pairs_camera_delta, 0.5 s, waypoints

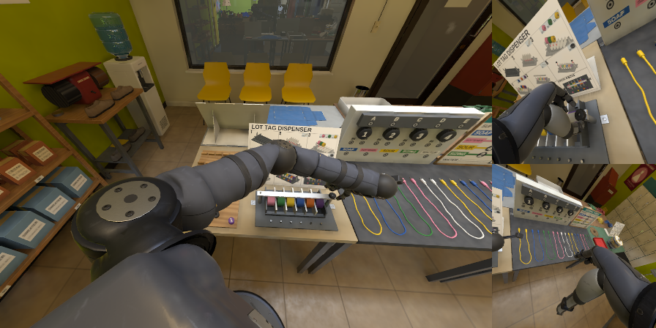R 524 72 175, 0 70 71, 72 -49 49, 96, tips 15 -12 123, 21 106 124, 4 106 125, -13 107 122, -28 104 102. L 369 119 681, -1 68 73, 25 71 -66, 20, tips 15 -22 125, 15 -72 125, 6 -44 74, -10 -40 66, -21 -39 60. Base. Head 46 45. Camera 681, 0 -70 -71

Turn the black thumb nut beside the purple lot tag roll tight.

R: position x=+0 y=+0 z=+1 | L: position x=+0 y=+9 z=+9 rotation rx=+0.0 ry=+0.1 rz=+0.2 thumb thumb_x=+0 thumb_y=+0 thumb_z=+0 index index_x=+0 index_y=+0 index_z=+0 middle middle_x=+0 middle_y=+0 middle_z=+0 ring ring_x=+0 ring_y=+0 ring_z=+0 little little_x=+0 little_y=+0 little_z=+0 | base forward=+0 left=+0 turn_left=+0.0 | head pan=-0.1 tilt=+0.0
